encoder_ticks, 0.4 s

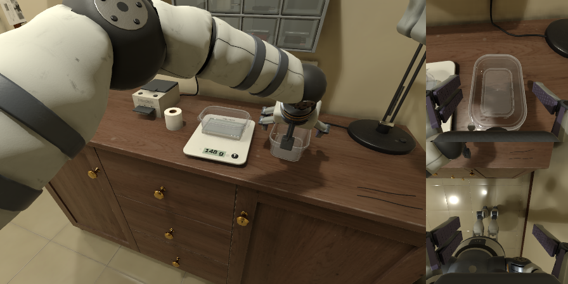R joints 170 24 78 80 -39 -111 60, 325 -113 336, 0 0 -100, 0 -100 0, 120. L joints 136 -3 49 66 -90 -44 71, 642 -13 66, 67 -6 -74, -9 -100 0, 120. Torso joints 387. Camera 142 29 362, 76 27 -60, 33 -94 0
3978,2324,2931,2962,1609,785,2732,120,3600,2014,2603,2803,1027,1551,2861,120,387

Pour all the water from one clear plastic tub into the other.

3976,2325,2930,2964,1608,787,2732,120,3708,2063,2671,2884,1080,1468,2829,120,388
